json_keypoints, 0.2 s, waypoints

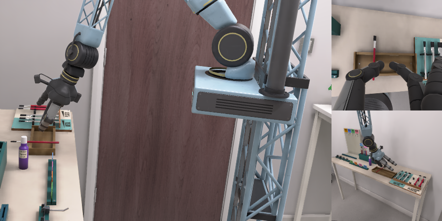R 669 55 783, 43 -1 -90, 25 -96 12, 12, tips 0 -19 176, 30 123 158, 0 16 178, -30 124 157. Camera 203 1550 1310, 3 -96 -28, -99 -7 11
{"arm": {"points": [617.0, 55.9, 890.9, 664.6, 70.5, 780.6, 672.5, 40.0, 784.5], "thumb": [0.0, -18.6, 175.6], "index": [30.3, 123.1, 158.5], "middle": [0.0, 16.4, 178.2], "ring": [-30.3, 124.4, 157.1]}}

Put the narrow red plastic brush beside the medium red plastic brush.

{"arm": {"points": [606.6, 84.9, 881.2, 655.4, 99.8, 771.4, 663.4, 68.6, 775.6], "thumb": [0.0, -19.2, 175.7], "index": [30.3, 125.5, 156.7], "middle": [0.0, 15.8, 177.8], "ring": [-30.3, 124.0, 156.7]}}
